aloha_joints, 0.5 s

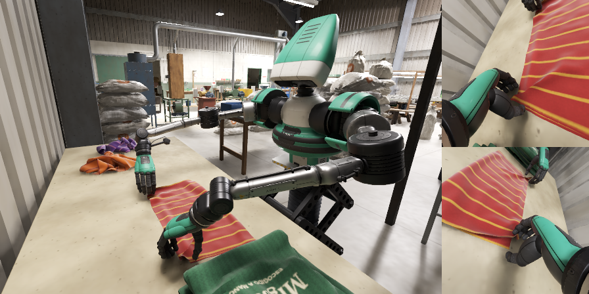R joints 88 31 -88 40 124 -74 -85, 633 -227 845, 1 -1 -100, 10 99 0, 46, tips 15 16 124, 21 77 125, 4 77 125, -12 77 122, -27 79 109. L joints 95 42 -103 73 109 -40 -28, 629 167 843, 1 0 -100, -64 77 0, 46, tips 15 -16 124, 21 -77 126, 4 -77 125, -13 -77 122, -28 -79 109. Torso joints 227. Base. Camera 771 614 1268, -46 -84 -29, -88 48 1
[1.654, 0.737, -1.791, 1.283, 1.900, -0.704, -0.495, 0.48, 0.015, -0.016, 0.124, 0.021, -0.077, 0.126, 0.004, -0.077, 0.125, -0.013, -0.077, 0.122, -0.028, -0.079, 0.109, 1.529, 0.549, -1.537, 0.689, 2.166, -1.288, -1.477, 0.48, 0.015, 0.016, 0.124, 0.021, 0.077, 0.125, 0.004, 0.077, 0.125, -0.012, 0.077, 0.122, -0.027, 0.079, 0.109, 0.227, 0.000, 0.000, 0.000]

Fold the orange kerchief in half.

[1.702, 0.756, -1.789, 1.318, 1.888, -0.738, -0.450, 0.48, 0.015, -0.016, 0.124, 0.021, -0.077, 0.125, 0.004, -0.077, 0.125, -0.013, -0.077, 0.121, -0.028, -0.079, 0.109, 1.591, 0.584, -1.594, 0.752, 2.207, -1.285, -1.431, 0.47, 0.015, 0.017, 0.124, 0.021, 0.078, 0.125, 0.004, 0.078, 0.125, -0.012, 0.078, 0.122, -0.027, 0.079, 0.109, 0.226, 0.000, 0.000, 0.000]
